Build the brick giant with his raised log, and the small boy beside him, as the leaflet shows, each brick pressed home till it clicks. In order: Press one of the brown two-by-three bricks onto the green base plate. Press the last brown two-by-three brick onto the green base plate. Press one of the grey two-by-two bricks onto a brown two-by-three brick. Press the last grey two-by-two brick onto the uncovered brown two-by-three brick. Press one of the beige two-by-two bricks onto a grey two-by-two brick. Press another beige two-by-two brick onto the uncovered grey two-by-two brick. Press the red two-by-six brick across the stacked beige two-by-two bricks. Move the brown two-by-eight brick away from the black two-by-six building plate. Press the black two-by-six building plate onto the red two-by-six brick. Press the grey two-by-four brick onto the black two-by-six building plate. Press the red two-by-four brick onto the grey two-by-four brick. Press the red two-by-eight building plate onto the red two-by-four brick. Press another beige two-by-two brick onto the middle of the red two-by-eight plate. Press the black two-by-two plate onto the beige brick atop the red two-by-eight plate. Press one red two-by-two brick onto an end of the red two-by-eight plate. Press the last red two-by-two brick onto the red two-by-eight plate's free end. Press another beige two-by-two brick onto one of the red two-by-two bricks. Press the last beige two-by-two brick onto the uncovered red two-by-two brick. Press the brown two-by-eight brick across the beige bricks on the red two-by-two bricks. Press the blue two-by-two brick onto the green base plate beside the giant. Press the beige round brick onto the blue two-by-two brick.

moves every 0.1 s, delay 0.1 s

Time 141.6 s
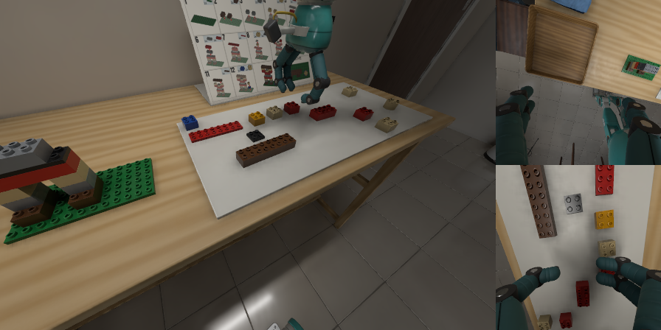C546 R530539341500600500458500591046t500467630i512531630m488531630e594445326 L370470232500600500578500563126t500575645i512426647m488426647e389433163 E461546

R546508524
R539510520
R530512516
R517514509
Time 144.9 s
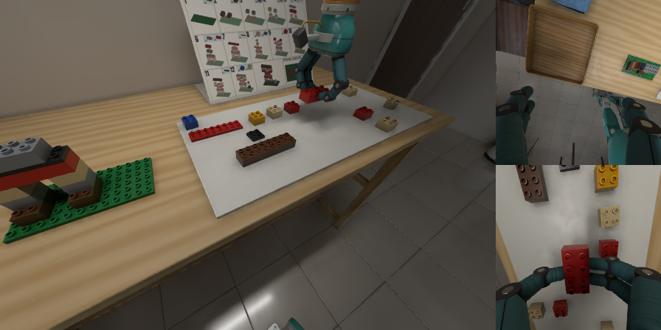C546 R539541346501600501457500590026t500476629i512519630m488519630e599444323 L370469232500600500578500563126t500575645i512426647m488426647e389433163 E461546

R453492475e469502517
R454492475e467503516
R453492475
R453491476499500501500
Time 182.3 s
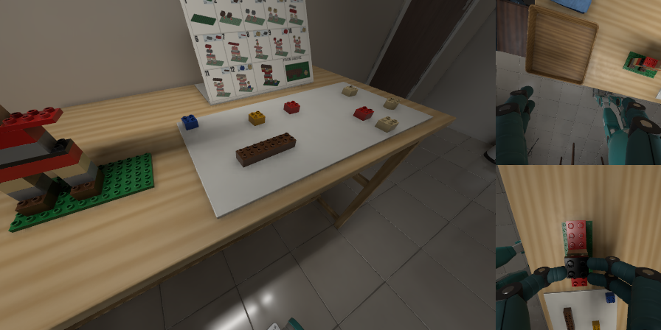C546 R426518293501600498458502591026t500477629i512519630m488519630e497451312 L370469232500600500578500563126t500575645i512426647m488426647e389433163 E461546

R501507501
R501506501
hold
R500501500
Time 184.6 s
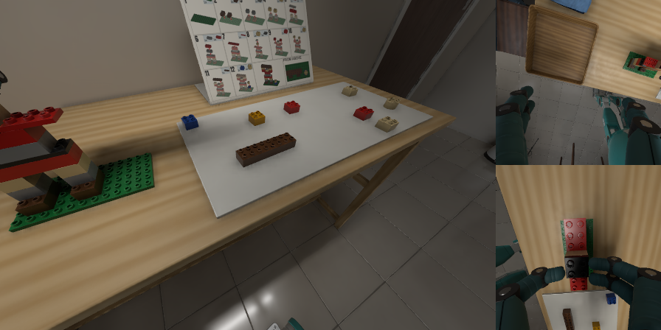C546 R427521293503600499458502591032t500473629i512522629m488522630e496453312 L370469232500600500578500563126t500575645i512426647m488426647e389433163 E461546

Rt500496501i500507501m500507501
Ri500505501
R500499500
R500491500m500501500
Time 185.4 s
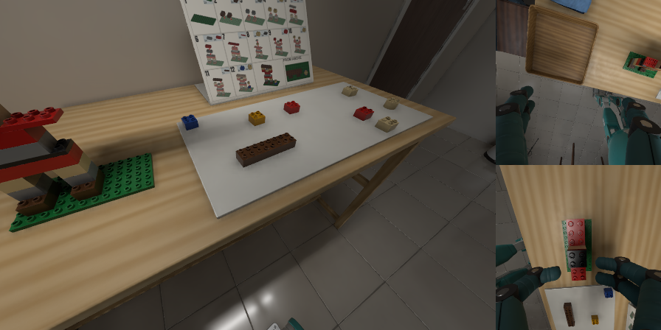C546 R427513293503600499458502591045t500468630i512530630m488530631e496449311 L370469232500600500578500563126t500575645i512426647m488426647e389433163 E461546

hold
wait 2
R500500500
Rt500495506i500506506m500505506
Rt500483514i500519514m500519514
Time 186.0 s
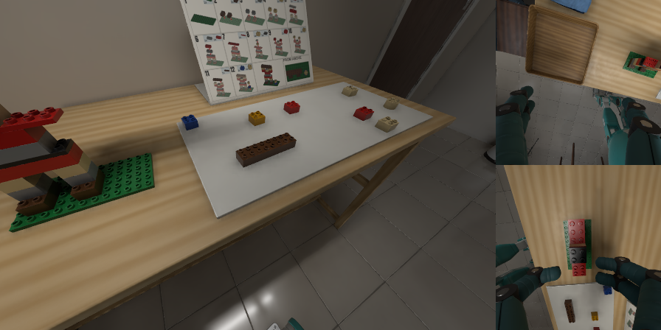C546 R427510293503600499458502591045t500468630i512530631m488531631e497447311 L370469232500600500578500563126t500575645i512426647m488426647e389433163 E461546

Rt500470516i500533516m500533516
Rt500465509i500535509m500536509
Rt500475502m500523502
Rt500486499i500511499m500510499
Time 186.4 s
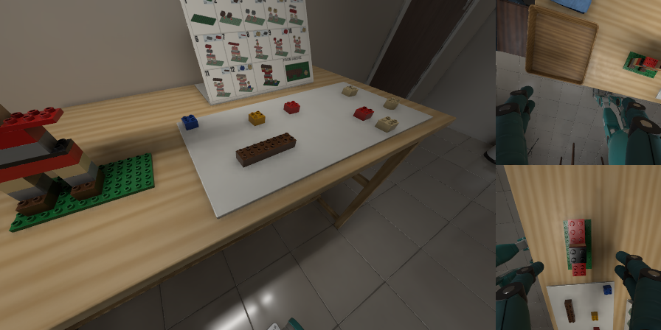C546 R427510293503600499458502591118t500433647i512568647m488568647e497447311 L370469232500600500578500563126t500575645i512426647m488426647e389433163 E461546

hold
Rm500501500
R501500501t500505500i500495500m500496500
R508500505t500512500i500487500m500488500
R516500510i500488500
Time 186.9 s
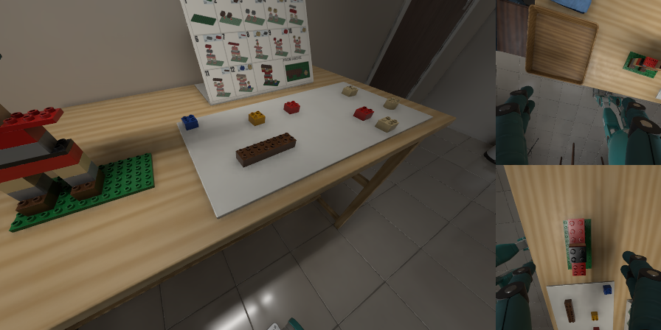C546 R427510293503600499458502591125t500428646i512571647m488570647e497447311 L370469232500600500578500563126t500575645i512426647m488426647e389433163 E461546

R526500517t500509499i500489499m500490499
R534500522t500507500i500488500m500489500
R540502526500500500500t500506500i500488500m500488500e538496527
R543505528t500506500i500487500m500488500e543496526
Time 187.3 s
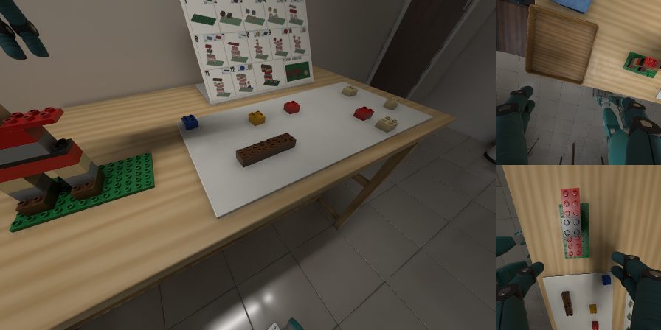C546 R440510301502600499458502591098t500441646i512554646m488555647e507446320 L370469232500600500578500563126t500575645i512426647m488426647e389433163 E461546

R545509528t500507500i500488500m500488500e545500524
R545513528t500508499i500488500m500488500e545504521
R544514529500500500500t500508499i500489500m500488500e546504518
R544514529t500509500i500495500m500495500e546504514
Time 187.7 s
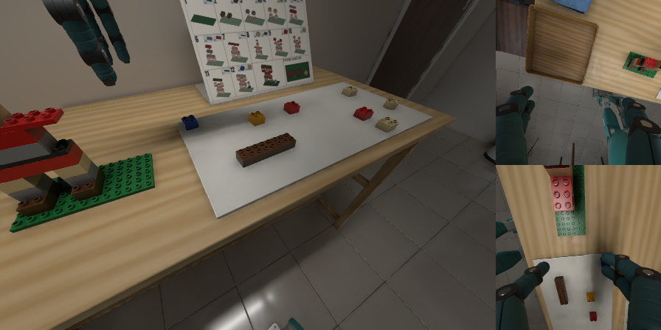C546 R459515313502600499458501591074t500449646i512540646m488541647e527446331 L370470232500600500578500563126t500575645i512426647m488426647e389433163 E461546

R545514529t500509500i500496500m500495500e546504511
R545514528500500500500t500510500e546503508
R545516528t500501500i500499500m500499500e546504505
R544514529t500504500i500495500m500495500e545502501
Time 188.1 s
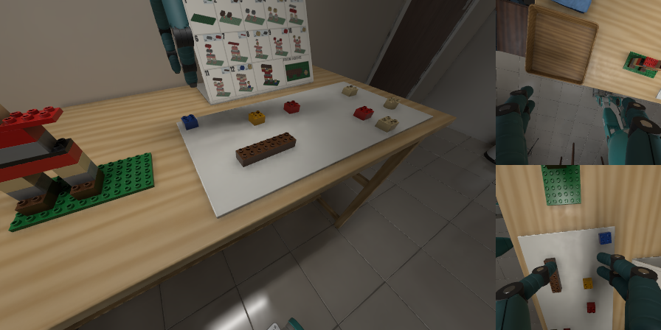C546 R479521326502600499458501591058t500460645i512535646m488535647e547447336 L370469232500600500578500563126t500575645i512426647m488426647e389433163 E461546

R544514528500500500500t500503500i500499500m500499500e544501498
R545515528t500505500i500497500m500497500e542501496
R544514529501500500500t500511498i500493498m500493498
R544514528t500502500i500501500m500501500
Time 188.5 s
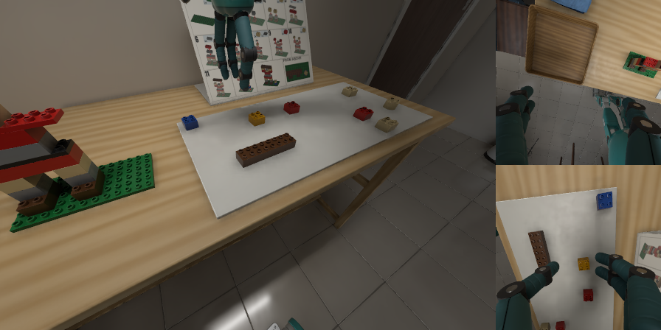C546 R499528338501600500458501591052t500464645i512532646m488532647e567448336 L370470232500600500578500563126t500575645i512426647m488426647e389433163 E461546

R545514528
R545514529
R545514529500500501500
R543515527
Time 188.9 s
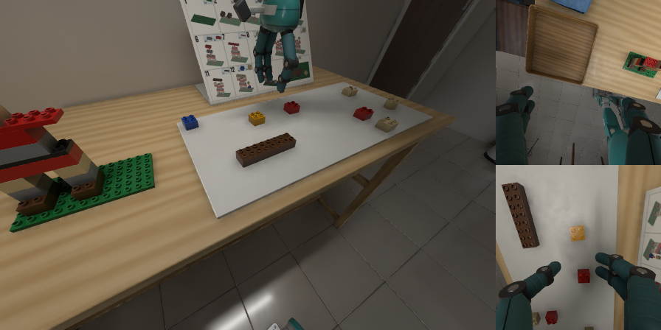C546 R519534351501600500458500591051t500465645i512533646m488533647e583449332 L370470232500600500578500563126t500575645i512426647m488426647e389433163 E461546

R536516523
R527516517501500500500e508498496
R516516510e502500499
R507513505e499504501
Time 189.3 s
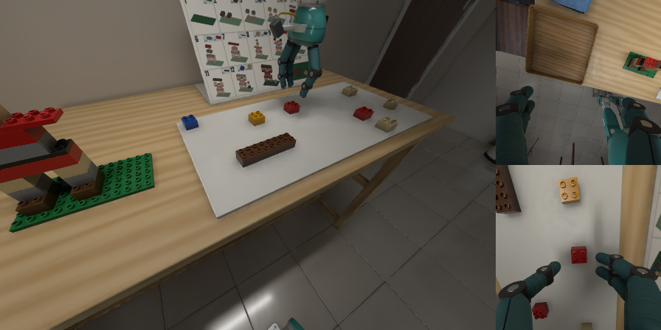C546 R533541359500600500458500591052t500465645i512533647m488534647e591448328 L370469232500600500578500563126t500575645i512426647m488426647e389433163 E461546

R502508501e499504501
R500503500
hold
hold
R498510499t500505500i500495500m500495500
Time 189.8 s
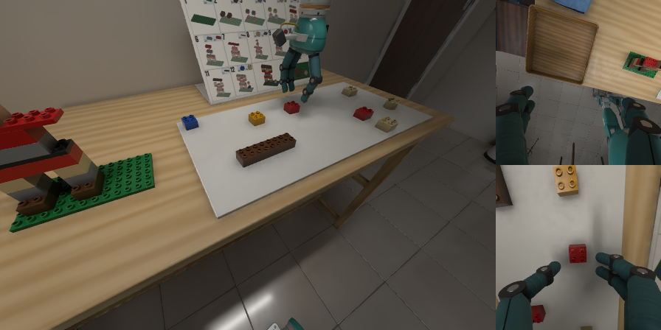C546 R534544360500600501458500591052t500465645i512533647m488534647e591450329 L370470232500600500578500563126t500575645i512426647m488426647e389433163 E461546

R497519499
R498520499t500505500i500495500m500495500
R500515500t500505500i500495500m500495500
R500510500t500505500i500495500m500495500
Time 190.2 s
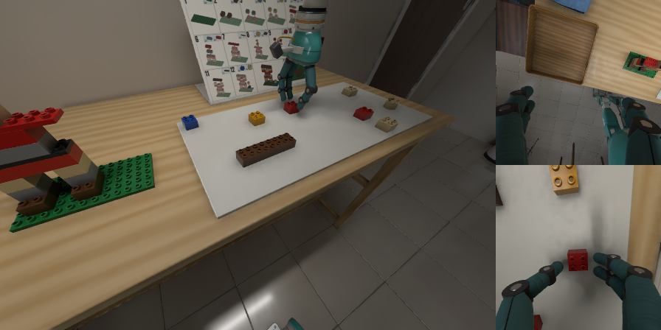C546 R533550360500600500458500591043t500469645i512529647m488529647e589453330 L370470232500600500578500563126t500575645i512426647m488426647e389433163 E461546

R500505500t500505500i500495500m500495500
R500502500t500505500i500495500m500495500
Rt500505500i500495500m500495500
Rt500505500i500495500m500495500
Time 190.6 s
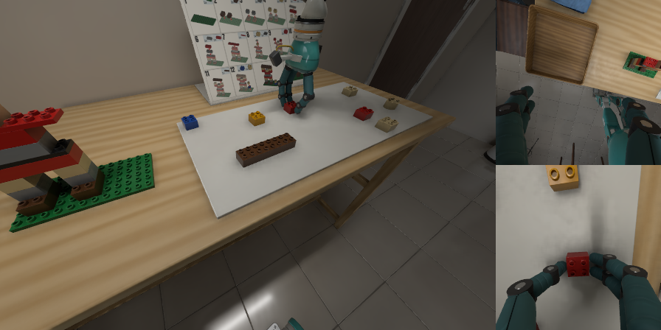C546 R533553360500600501458500591030t500476646i512523647m488523647e588454330 L370470232500600500578500563126t500575645i512426647m488426647e389433163 E461546

Rt500505499i500497499m500496499
Rt500515494i500489496m500488496
Rt500525488i500481492m500480492
Rt500528486i500478491m500478491
Rm500477491
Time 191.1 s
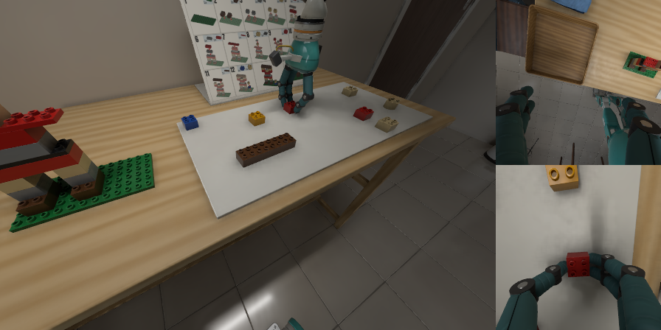C546 R533553360500600501458500591026t500478645i512521646m488521647e588454330 L370470232500600500578500563126t500575645i512426647m488426647e389433163 E461546

R500499500i500478492
R500491500t500527488
R499480499
R494471496
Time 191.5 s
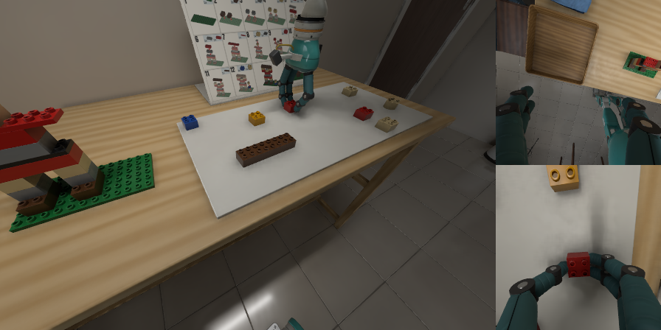C546 R533550360500600501458500591025t500479645i512521646m488521647e589452329 L370470232500600500578500563126t500575645i512426647m488426647e389433163 E461546

R486467492
R473472484499501500500
R461479476
R456484472e475498510
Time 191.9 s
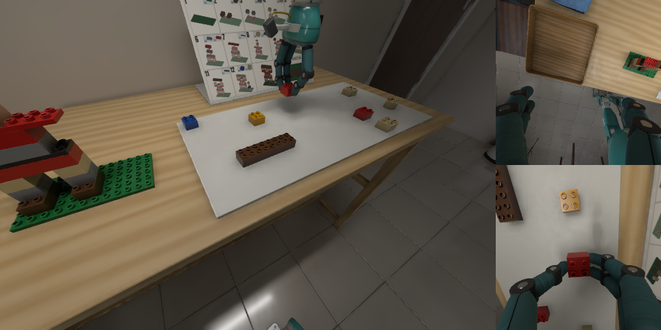C546 R524537354500600500458500591025t500479645i512521646m488521647e586449330 L370469232500600500578500563126t500575645i512426647m488426647e389433163 E461546

R455484472e469498511
R455484472e467500510
R455485472499500500500e465501509
R455485473e462499508
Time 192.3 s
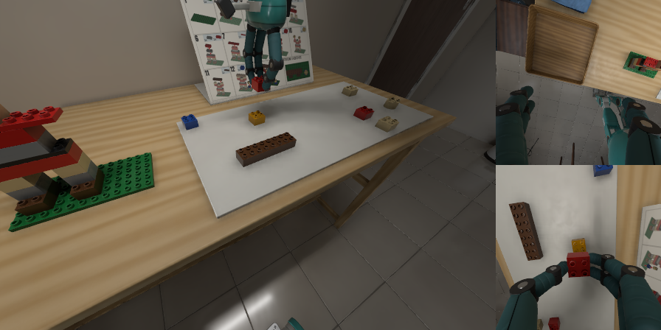C546 R507531344500600500458500591025t500479645i512521646m488521647e576449334 L370469232500600500578500563126t500575645i512426647m488426647e389433163 E461546

R456486472
R455484472
R455484472499500500500
R456485472
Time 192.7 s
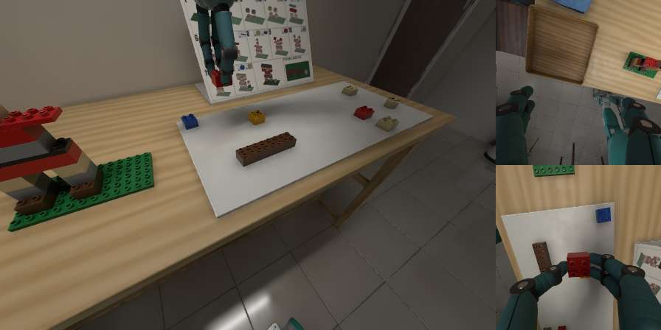C546 R487524332500600500458500591025t500479645i512521646m488521647e559448337 L370469232500600500578500563126t500575645i512426647m488426647e389433163 E461546

R456485473e454495495
R455485472
R455485472
R456486472
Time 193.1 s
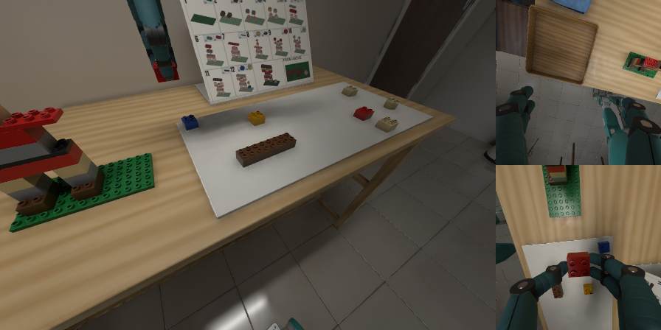C546 R468518320501600499458501591025t500479645i512521646m488521647e539447335 L370469232500600500578500563126t500575645i512426647m488426647e389433163 E461546

R456485473
R456488472e454495479
R455491471e454496476
R454495471e455500472
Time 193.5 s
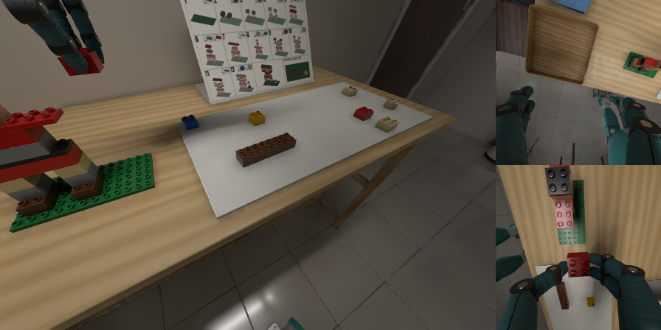C546 R446511306501600499458502591025t500479645i512521646m488521647e513445325 L370469232500600500578500563126t500575645i512426647m488426647e389433163 E461546

R454499471e456504469
R454499472e457504464
R456503472e459507461
R464507477e467508465
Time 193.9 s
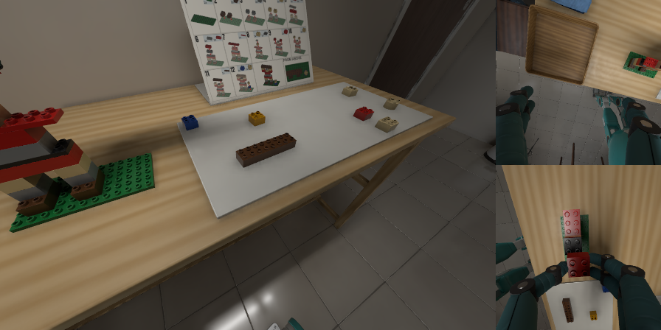C546 R428511295501600498458502591025t500479645i512521646m488521647e499447313 L370470232500600500578500563126t500575645i512426647m488426647e389433163 E461546

R474514484e476511473
R486516492500500501500
R495515498
R499509501
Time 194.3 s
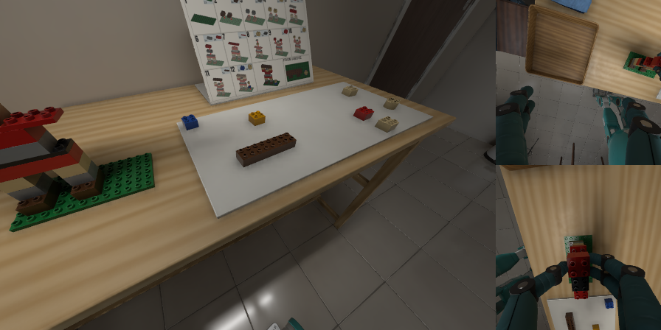C546 R416515287501600498458502591025t500479645i512521646m488521647e488451301 L370469232500600500578500563126t500575645i512426647m488426647e389433163 E461546

R500504500
R500501500
hold
hold
